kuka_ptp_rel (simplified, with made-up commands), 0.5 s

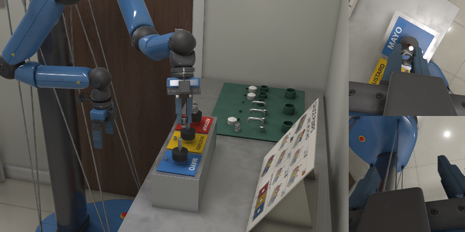R joints -1 -46 140 0 -93 1, 162 -215 92, 0 0 -100, 0 -100 0, 94. L joints -52 47 65 8 -90 -18, 476 -344 275, 13 -38 -91, -95 -31 0, 19. Torso joints 786. Base. Camera 736 -1519 925, -21 86 -47, 97 24 1

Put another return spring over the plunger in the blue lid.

R: PTP_REL {A1 0.15, A2 -0.02, A3 -0.03, A4 0.01, A5 0.05, A6 -0.15}
L: PTP_REL {A1 -0.71, A2 0.20, A3 -4.37, A4 0.49, A5 3.77, A6 -1.24}
L: GRIP(0.0)
